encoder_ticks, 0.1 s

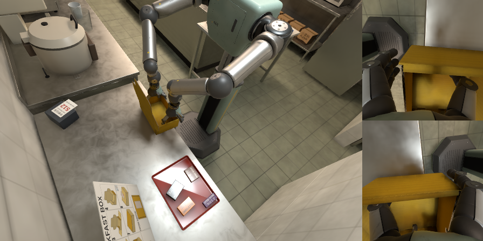R joints 71 17 -111 81 -66 -11 -23, 449 -98 835, -10 -5 -99, -100 3 9, 102, tips 0 -61 145, 23 58 147, 0 58 147, -23 58 147. L joints 76 14 -125 88 -55 -13 -18, 434 94 819, 0 5 -100, 100 -5 0, 105, tips 0 64 145, 23 -59 147, 0 -60 147, -23 -60 147. Torso joints 890. Base. Camera 868 598 1780, -42 -41 -81, -82 55 15
2851,2243,788,2973,1293,1924,1784,102,0,-61,145,23,58,147,0,58,147,-23,58,147,2913,2205,627,3052,1428,1896,1846,105,0,64,145,23,-59,147,0,-60,147,-23,-60,147,890,0,0,2048

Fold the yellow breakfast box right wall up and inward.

2837,2350,803,3078,1395,1881,1748,98,0,-60,145,23,57,147,0,54,148,-23,57,147,2898,2191,625,3001,1411,1953,1830,89,0,49,148,23,-60,147,0,-59,147,-23,-60,147,889,0,0,2048
